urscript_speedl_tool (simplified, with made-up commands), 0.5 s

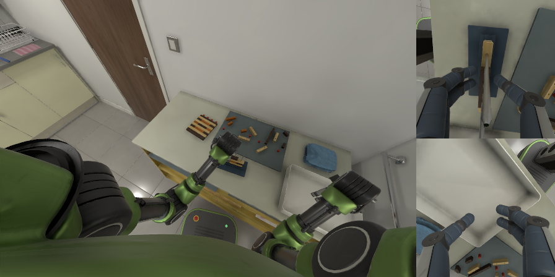R 498 645 127, 0 100 0, -93 0 -36, 35, tips 0 -27 146, 12 25 147, -12 25 147. L 108 688 340, 1 100 -2, 36 2 93, 28, tips 0 22 146, 12 -23 147, -12 -23 147. Base. Camera 801, 0 84 54, 100 0 0

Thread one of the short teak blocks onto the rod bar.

right: speedl(in_tool([0.000, 0.000, 0.000, 0.00, 0.00, 0.00]), a=5)
right: rq_move(184)
right: set_thumb([0.000, 0.000, 0.000])
right: set_index([0.000, 0.000, 0.000])
right: set_middle([0.000, 0.000, 0.000])
left: speedl(in_tool([0.002, -0.001, -0.028, 0.00, 0.00, 0.00]), a=5)
left: rq_move(185)
left: set_thumb([0.000, 0.000, 0.000])
left: set_index([0.000, 0.000, 0.000])
left: set_middle([0.000, 0.000, 0.000])
set_base([0.000, 0.000, 0.000])
